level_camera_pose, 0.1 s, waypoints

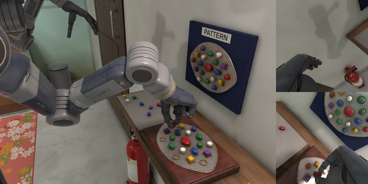R 90 353 478, 0 100 1, 83 0 56, 2, tips 15 34 124, 16 58 126, 6 44 65, -10 42 58, -21 41 52. L -250 192 924, 0 100 0, -93 0 -37, 96, tips 15 12 123, 21 -106 124, 4 -106 125, -13 -107 122, -28 -104 102. Base. Camera 424, -2 47 88, 100 4 0
R522588369500600501583500556002t500500500i500500500m500500500r500500500l500500500 L437548481500600500407500463096t500500500i500500500m500500500r500500500l500500500 B500500500

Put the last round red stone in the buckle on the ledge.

R528589358501600500586499550000t501509498i501492498r500499500
